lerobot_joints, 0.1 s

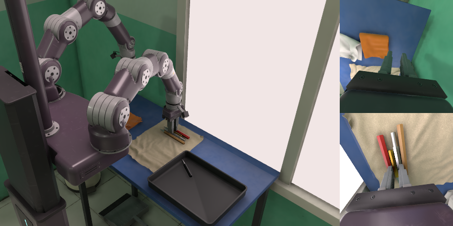R joints -19 70 20 55 0 35 -71, 525 -26 27, 0 0 -100, -100 0 0, 17. L joints 7 43 18 86 0 28 -96, 515 245 163, 7 1 -100, 100 1 8, 25. Torso joints 809. Base. Camera -444 -913 1041, 60 56 -58, 69 -72 1
{"right_j1.pos": -19.3, "right_j2.pos": 69.6, "right_j3.pos": 20.0, "right_j4.pos": 55.4, "right_j5.pos": 0.1, "right_j6.pos": 35.1, "right_j7.pos": -70.9, "right_grip.pos": 18, "left_j1.pos": 7.0, "left_j2.pos": 42.6, "left_j3.pos": 18.3, "left_j4.pos": 86.4, "left_j5.pos": 0.0, "left_j6.pos": 28.3, "left_j7.pos": -96.2, "left_grip.pos": 27, "t1.pos": 808.5, "forward.pos": 0.0, "left.pos": 0.0, "turn_left.pos": 0.0}

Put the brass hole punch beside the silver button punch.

{"right_j1.pos": -19.3, "right_j2.pos": 69.1, "right_j3.pos": 20.1, "right_j4.pos": 55.8, "right_j5.pos": 0.2, "right_j6.pos": 35.2, "right_j7.pos": -70.9, "right_grip.pos": 18, "left_j1.pos": 7.0, "left_j2.pos": 42.5, "left_j3.pos": 18.3, "left_j4.pos": 86.4, "left_j5.pos": 0.0, "left_j6.pos": 28.3, "left_j7.pos": -96.2, "left_grip.pos": 27, "t1.pos": 808.5, "forward.pos": 0.0, "left.pos": 0.1, "turn_left.pos": 0.0}
